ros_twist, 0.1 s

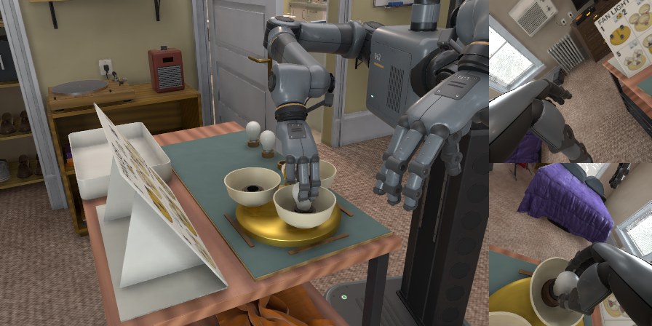R 424 286 121, 0 0 -100, 5 100 0, 38, tips 17 20 123, 26 75 125, 6 75 125, -13 40 60. L 351 572 277, 0 0 -100, -94 -35 0, 96, tips 17 13 122, 29 -106 123, 6 -107 125, -18 -107 121. Camera 630 1012 518, -11 -90 -41, -99 13 -3

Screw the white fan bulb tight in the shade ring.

right_twist: {linear: {x: -0.002, y: 0.003, z: 0.000}, angular: {x: -0.01, y: -0.01, z: -1.47}}
right_gripper: {position: 0.024}
right_thumb: {thumb_x: 0.000, thumb_y: 0.000, thumb_z: 0.000}
right_index: {index_x: 0.000, index_y: 0.000, index_z: 0.000}
right_middle: {middle_x: 0.000, middle_y: 0.000, middle_z: 0.000}
right_ring: {ring_x: 0.000, ring_y: 0.005, ring_z: -0.010}
left_twist: {linear: {x: 0.000, y: 0.000, z: 0.000}, angular: {x: 0.00, y: 0.00, z: 0.00}}
left_gripper: {position: 0.096}
left_thumb: {thumb_x: 0.000, thumb_y: 0.000, thumb_z: 0.000}
left_index: {index_x: 0.000, index_y: 0.000, index_z: 0.000}
left_middle: {middle_x: 0.000, middle_y: 0.000, middle_z: 0.000}
left_ring: {ring_x: 0.000, ring_y: 0.000, ring_z: 0.000}
